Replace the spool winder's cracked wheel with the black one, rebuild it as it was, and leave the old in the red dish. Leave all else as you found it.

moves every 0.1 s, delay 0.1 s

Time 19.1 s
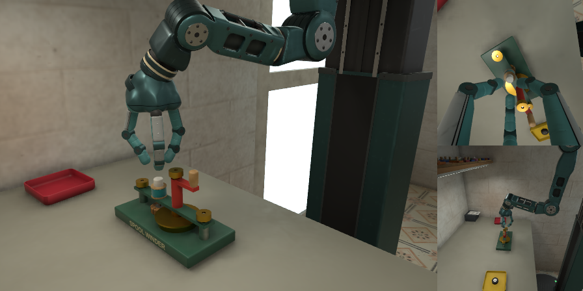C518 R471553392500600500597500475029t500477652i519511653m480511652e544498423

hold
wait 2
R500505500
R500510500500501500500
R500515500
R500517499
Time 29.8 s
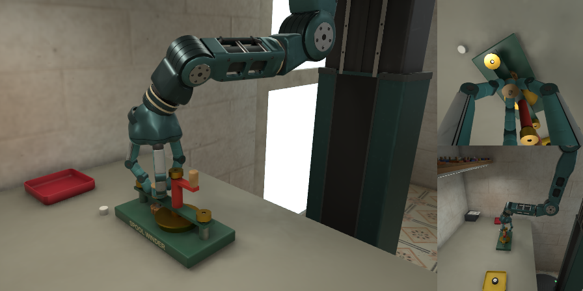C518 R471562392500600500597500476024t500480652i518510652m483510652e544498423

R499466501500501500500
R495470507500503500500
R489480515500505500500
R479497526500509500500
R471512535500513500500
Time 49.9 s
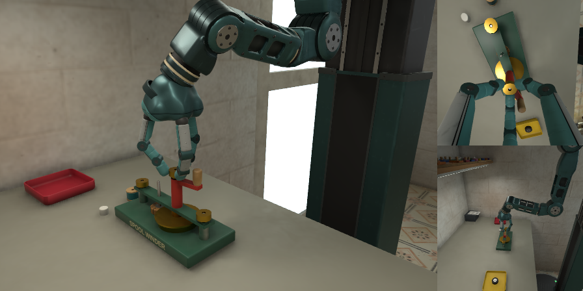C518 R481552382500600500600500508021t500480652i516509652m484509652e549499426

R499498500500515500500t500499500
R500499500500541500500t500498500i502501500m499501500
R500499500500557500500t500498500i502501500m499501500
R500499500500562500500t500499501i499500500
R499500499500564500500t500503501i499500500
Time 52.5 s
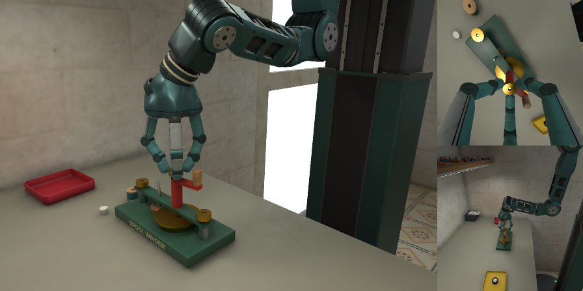C518 R481552382500600499578500437026t500478652i518510652m481511652e543498419

R500500499501563500500i496498500
R499500500501548500500i496498500
R499501500501524499500t500501500i498499499m501499500
R500502500500491499500t500504498i494496496m505497497
R500502500500461499500t500508497i489494494m509495495
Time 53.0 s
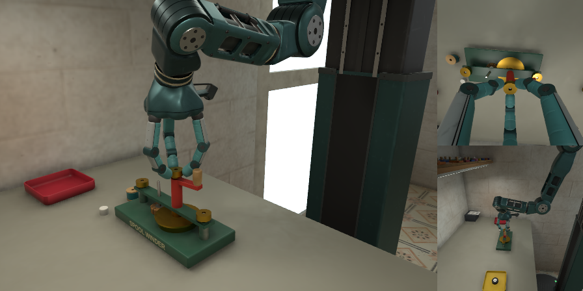C518 R481552382500600500546500411022t500480652i516509652m484509652e535496412

R500501500500442500500t500508497i489493494m510494495
R500500500500436500500t500506498i490494495m508496496
R501500500499437500500t500506498i489494495m509495496
R501501501499437500500
R500500500499452501500
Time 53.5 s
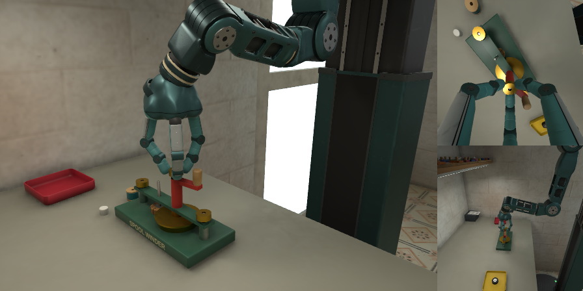C518 R481552382501600500600499491021t500481652i515509652m484509651e547499424

R500500500500476501500
hold
Rt500504498i493496496m506497497
hold
hold
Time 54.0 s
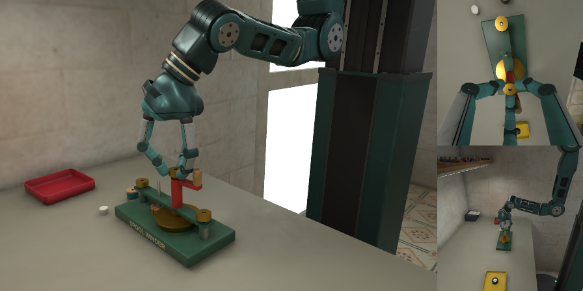C518 R481552382500600500599500512021t500480651i516509652m484509651e549499426

Ri493496497
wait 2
R500499500t500502500i497498499m503499499
Rt500499500i500500499m499500500
R500499500500515500500i501500500
R500499500500538500500t500498500i501501500m499501500
R500499500500555500500t500498500i502501500m498501500
R499500499500561500500
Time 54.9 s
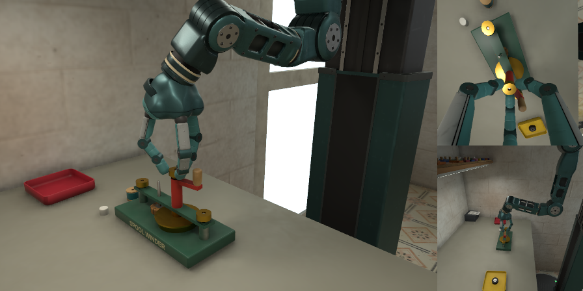C518 R482552382500600500591500458026t500478652i518510652m482511652e545498422

R499500499500563500500t500504500i496498500
R499500499500563500500t500504501i497498501
R500500500501550500500
R500501500501526499500t500500499i498499499m501499500
R500501500500494499500t500503498i494496496m505497498
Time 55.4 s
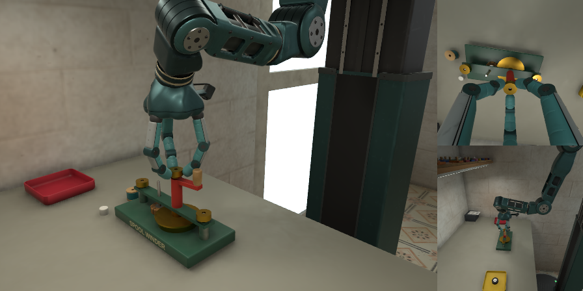C518 R481552382500600500535500406024t500481653i517510653m481511652e535496411

R500501500500464499500t500506496i490494494m509495496
R500500500500444500500t500504499i494497497m505497498
R500500500500437500500t500504498i494496497
R500500500499436501500t500505498i493496496m505497498
R500500501499437500500i491495496m506496498
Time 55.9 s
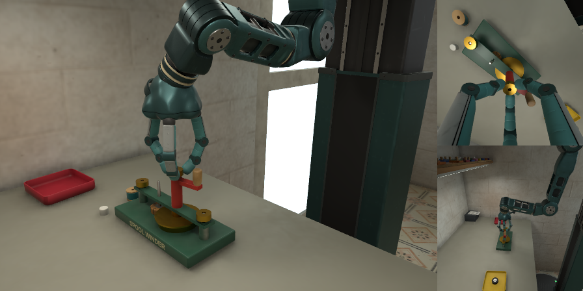C518 R481552382501600500598499478021t500481652i515509652m484510651e545498421

R499499500499451501500t500503499i496497498m503498499
R499498500500474501500t500500501i501500500m499500500
R500498500500505501500t500499500i501501500
R500499500500534500500t500498500i502501500m498501500
R500500499500554500500t500498499i502501500
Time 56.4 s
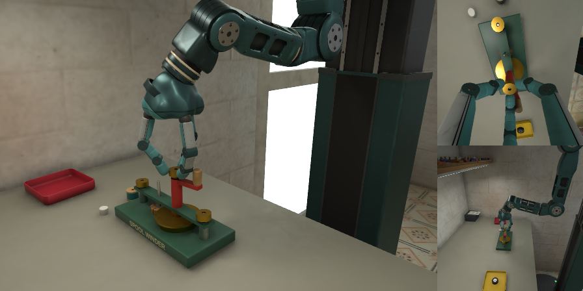C518 R481552382500600500600500491024t500479652i517510652m482510652e548499424

R499500500500562500500t500498500i502501500m498501500
R499500500501563500500t500499500i497498500m503498501
R500500500501564500500m503498501
R500500499501552500500
R500500500501529499500i499500500m501500500
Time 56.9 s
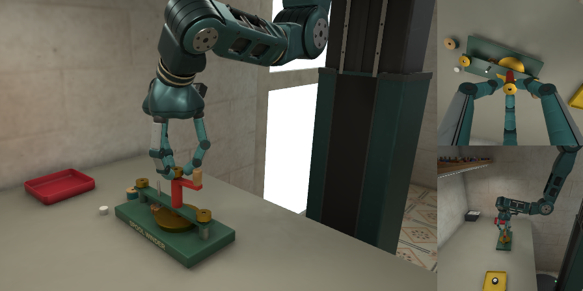C518 R481552382499600500537501407025t500477652i517510653m483510653e536496412

R500501500500498499500t500503499i496497498m504497498
R500501500500466499500t500506497i491495495m509495495
R500501501500445500500t500508497i488493494m511494494
R500500501500438500500
R500500501500437500500
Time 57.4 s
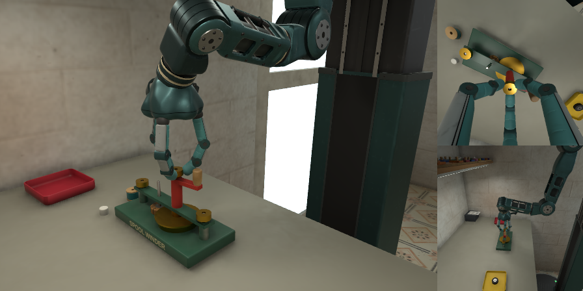C518 R481552382500600500583500445021t500480651i516509652m485509652e542498419

R500500501499436500500
R500499501499448501500t500503499i494497498m505497498
R499498501499472501500t500501500i499500500m501500500
R499498500500501501500t500499500i501500500m499500500
R500499500500531500500t500498500i501501500m499500500
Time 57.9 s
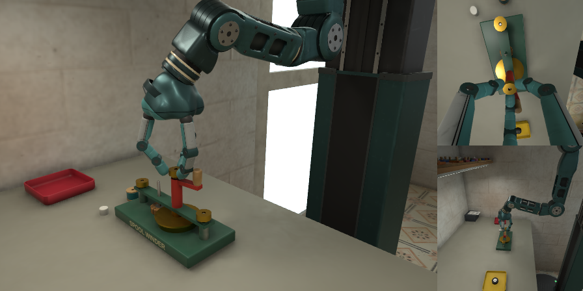C518 R481552382500600501600500502024t500479651i517510653m483510653e549499426

R500500500499552500500t500497499i502501499m499500499
R499500499499562500500
R499500499500563500500t500502501i499500500m501500500
R500500499501563499500t500508502i501501501m500500501
R500500500501554499500t500500501i497498499m504498499
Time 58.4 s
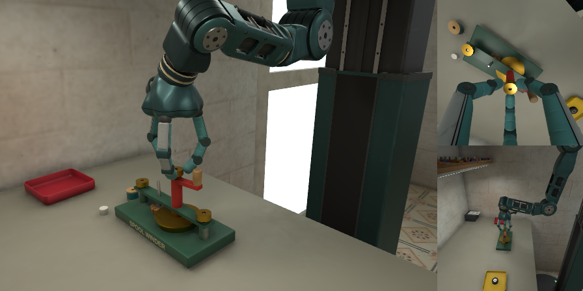C518 R481552382500600499559500419025t500479652i518510652m482510652e538497415

R500500500501532500500t500503498i490494496m510494496
R501502500501502499500t500505496i487492494m513492494
R501501500500469499500
R501501501500447499500
R500501502500437500500m510494495
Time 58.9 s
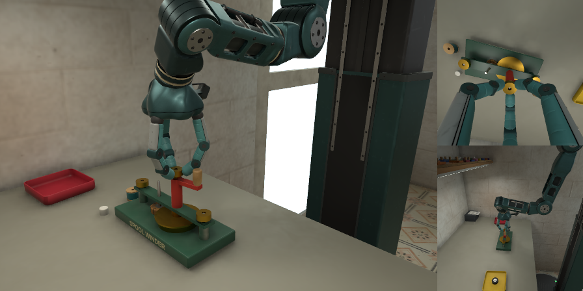C518 R481552381501600500567500426020t500480651i515509652m485509652e539497415

R500501501500436500500
R500501501499436500500
R499500501499445501500
R499500501499468502500
hold
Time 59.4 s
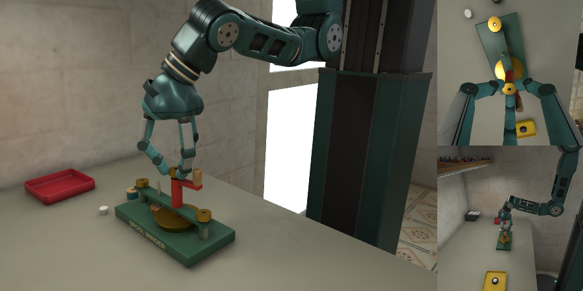C518 R482552382500600500599500511020t500480651i515509651m485509652e549499426

hold
R498499500t500504498i492495496m509494495
R498498500500504500500t500502499i497498498m504498498
R499499500500523500500t500499500i501500500m499500500
R499499500500545500500t500499500
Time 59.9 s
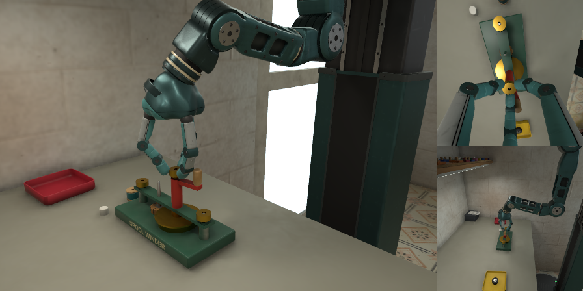C518 R482552382500600500600500499022t500479651i516509652m484509652e548499425

R499499500500559500500t500498500i501501500m499501500
R499499500500562500500m501499499
R499500499500563500500t500502499i496498498m506497497
R499500499501561500500t500506498i491495496m510494495
R499500500501541499500t500508498i489494495m512493495
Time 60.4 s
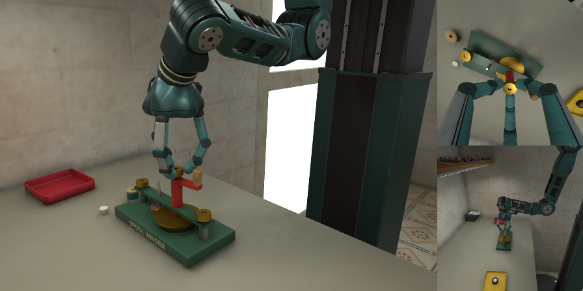C518 R481552382499600500540500408021t500480651i516509651m484509652e537497413

R500501501501515499500t500506498
R500502501500481499500
R501501501499454500500
R501501501500439500500
R500501501500436500500m510495495
